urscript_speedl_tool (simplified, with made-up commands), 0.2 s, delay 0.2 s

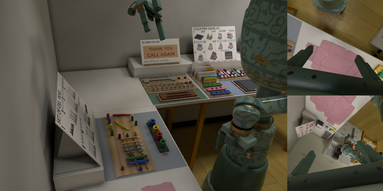R 55 260 853, 27 71 -65, 52 46 72, 110. L 347 625 614, 0 100 0, 50 0 -87, 110. Base. Camera 901, 3 53 85, 100 -5 0

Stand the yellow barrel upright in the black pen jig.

right: speedl(in_tool([0.141, 0.092, -0.169, -0.60, 0.87, 0.02]), a=5)
right: rq_move(0)
left: speedl(in_tool([0.000, 0.000, 0.000, 0.00, 0.00, 0.00]), a=5)
left: rq_move(0)
set_base([0.000, 0.000, 0.00])
